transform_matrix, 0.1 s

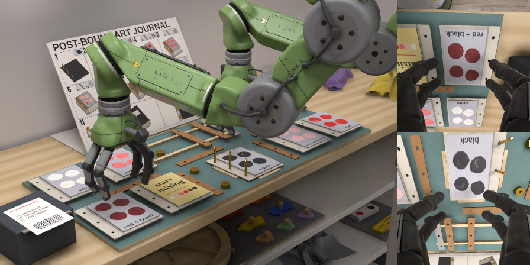R 439 -28 94, 0 0 -100, 0 100 0, 59, tips 18 -37 147, 18 38 147, -18 38 147, -18 -39 147. L 399 344 85, 0 0 -100, 1 100 0, 76, tips 18 46 147, 18 -46 147, -18 -46 147, -18 46 147. Base. Camera -495 939 626, 69 -62 -38, -67 -74 -2
right matrix: -1.000 0.000 -0.001 0.439 0.000 1.000 0.005 -0.028 0.001 0.005 -1.000 0.094; gripper: 0.059; thumb: 0.018 -0.037 0.147; index: 0.018 0.038 0.147; middle: -0.018 0.038 0.147; ring: -0.018 -0.039 0.147
left matrix: -1.000 0.005 0.000 0.399 0.005 1.000 -0.003 0.344 0.000 -0.003 -1.000 0.085; gripper: 0.076; thumb: 0.018 0.046 0.147; index: 0.018 -0.046 0.147; middle: -0.018 -0.046 0.147; ring: -0.018 0.046 0.147
base: 0.000 0.000 0.000

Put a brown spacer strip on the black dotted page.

right matrix: -1.000 0.000 0.001 0.503 0.000 1.000 0.004 -0.048 -0.001 0.004 -1.000 0.099; gripper: 0.039; thumb: 0.018 -0.025 0.147; index: 0.018 0.026 0.147; middle: -0.018 0.026 0.147; ring: -0.018 -0.027 0.147
left matrix: -1.000 0.005 -0.001 0.400 0.005 1.000 -0.003 0.344 0.001 -0.003 -1.000 0.084; thumb: 0.018 0.045 0.147; index: 0.018 -0.046 0.146; middle: -0.018 -0.046 0.146; ring: -0.018 0.046 0.146
